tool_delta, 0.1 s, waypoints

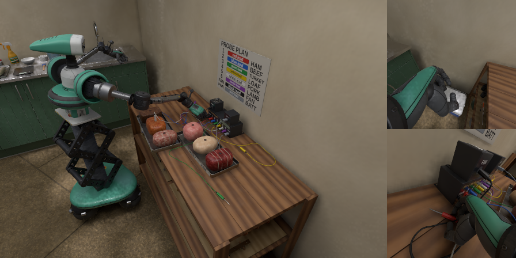R 59 907 1443, 24 94 25, 85 -8 -52, 11, tips 18 28 106, 17 66 108, 6 43 74, -10 40 66, -21 39 60. L -579 661 1912, 53 81 -25, -39 -3 -92, 11, tips 18 -29 106, 17 -66 108, 6 -44 74, -10 -40 66, -22 -40 59. Base. Camera 905, 0 57 82, 100 0 0

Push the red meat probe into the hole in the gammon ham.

R503502493498500506499t500500501i500500500m500500501r499500500l501500500 L501500501500500499501t499500500i500500500m500500499r500500500l500500500 B500500500
